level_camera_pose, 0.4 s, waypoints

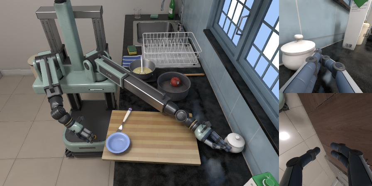R -305 977 627, 57 80 -19, 75 -60 -27, 27, tips 0 -23 145, 12 21 147, -12 21 147. L 388 805 467, 69 14 -71, -72 0 -69, 0, tips 0 -16 141, 12 -19 157, -12 -18 157. Camera 1689, 0 69 73, 100 1 0
R424744407557580481575440473027t500500500i500500500m500500500 L597701367569514429428500431000t500500500i500500500m500500500

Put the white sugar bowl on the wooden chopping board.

L597701367569514429428500430000t500481483i500503499m500505499
